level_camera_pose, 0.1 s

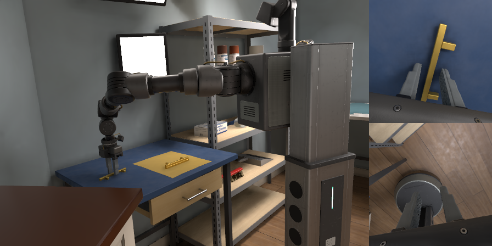R 451 312 1525, 0 100 0, 93 0 38, 32. L -352 437 1193, 1 100 0, 81 -1 -59, 32. Base. Camera 1234, -1 19 98, 100 6 0
R613578631500600500593500538032 L412609548501600500581499441032 B500500500

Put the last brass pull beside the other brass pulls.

L412610548501600500581500441032
